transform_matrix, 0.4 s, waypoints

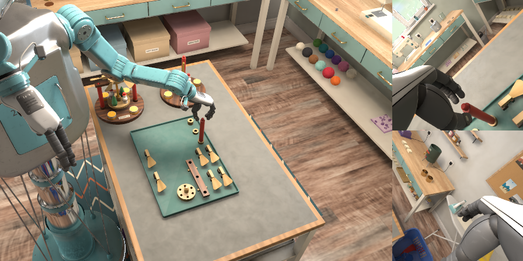R 440 -115 615, 0 0 -100, 100 -8 0, 96, tips 15 -12 123, 21 106 124, 4 106 125. L 336 531 159, 0 0 -100, -48 -88 0, 28, tips 15 -25 124, 24 -69 125, 6 -68 125. Base. Camera 966 -324 1208, -42 54 -73, 76 65 4
right matrix: 0.084 0.996 0.003 0.440 0.996 -0.084 -0.001 -0.115 -0.001 0.003 -1.000 0.615; gripper: 0.096; thumb: 0.015 -0.012 0.123; index: 0.021 0.106 0.124; middle: 0.004 0.106 0.125
left matrix: 0.877 -0.480 -0.002 0.336 -0.480 -0.877 -0.002 0.531 0.000 0.003 -1.000 0.159; gripper: 0.028; thumb: 0.015 -0.025 0.124; index: 0.024 -0.069 0.125; middle: 0.006 -0.068 0.125
base: 0.000 0.000 0.000

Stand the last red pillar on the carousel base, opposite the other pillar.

right matrix: 0.084 0.996 0.002 0.440 0.996 -0.084 -0.001 -0.115 -0.001 0.002 -1.000 0.614
left matrix: 0.873 -0.488 0.000 0.336 -0.488 -0.873 -0.002 0.531 0.000 0.001 -1.000 0.114; gripper: 0.022; thumb: 0.015 -0.031 0.123; index: 0.024 -0.065 0.124; middle: 0.006 -0.065 0.124
